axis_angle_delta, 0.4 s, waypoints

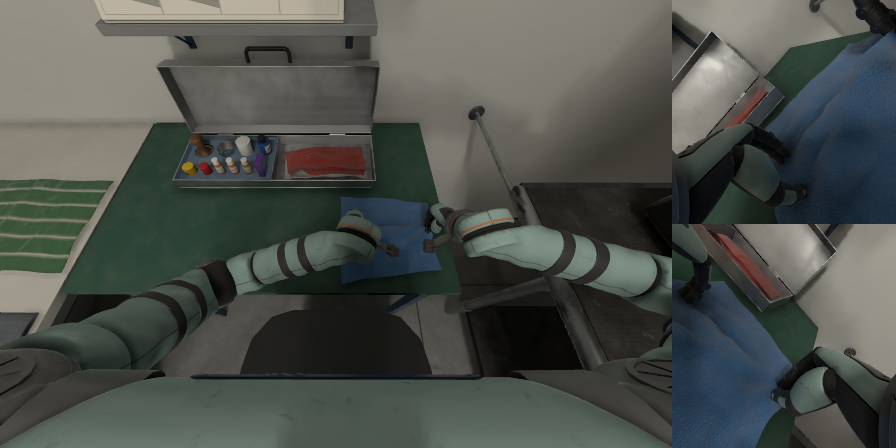R 381 -230 44, 0 0 -100, 100 0 0, 0, tips 14 37 102, 14 49 105, 4 47 104. L 384 -48 12, 0 0 -100, -100 0 0, 36, tips 13 -15 104, 18 -63 105, 4 -64 105. Base. Head 0 54. Camera 130 -1 543, 47 0 -88, 0 -100 0

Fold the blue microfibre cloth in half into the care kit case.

right position: 0.0 0.0 0.0; thumb: 0.2 1.9 -0.9; index: 0.2 -1.7 -0.7; middle: 0.0 -0.6 -0.3
left position: 0.0 0.0 -0.4; rotation: 0.40 0.91 0.05 0.2; gripper: 0.0; thumb: 0.2 -2.5 -0.6; index: 0.0 1.8 -0.4; middle: 0.0 1.1 -0.2
base: 0.0 0.0 0.0
